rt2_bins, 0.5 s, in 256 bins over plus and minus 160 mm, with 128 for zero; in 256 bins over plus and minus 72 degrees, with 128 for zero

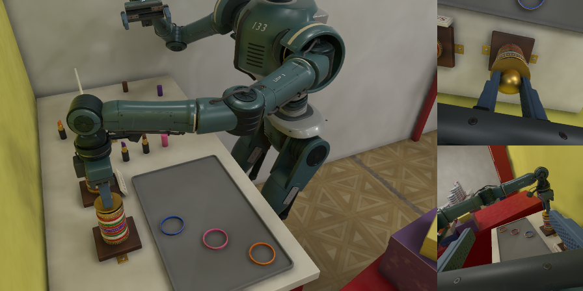R 398 -97 382, 15 99 -7, 99 -15 -8, 110. L 622 315 146, 0 0 -100, 3 100 0, 29. Base. Camera 624 943 703, -32 -74 -59, -92 39 0

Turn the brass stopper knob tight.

0 128 128 128 128 128 128 0 128 128 128 128 128 127 153 128 128 128
